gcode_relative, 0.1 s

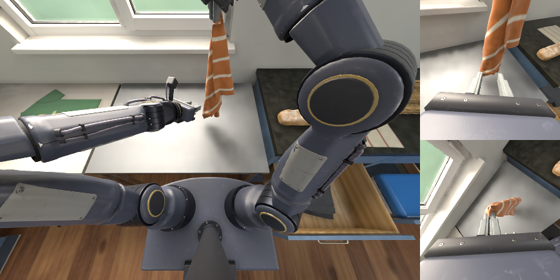R 517 -12 924, 52 -1 -85, -61 -71 -36, 2. L 422 66 668, 69 -42 -60, -49 -87 5, 34. Base. Head 0 62. Camera 36 1 1102, 47 0 -88, 0 -100 0

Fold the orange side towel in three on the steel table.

T1 G91 G1 X0.8 Y0.1 Z-1.4 A0.8 B0.5 C-1.1 S5.0
T2 G91 G1 X0.6 Y-2.4 Z0.8 A-0.5 B-1.0 C-0.5 S31.4
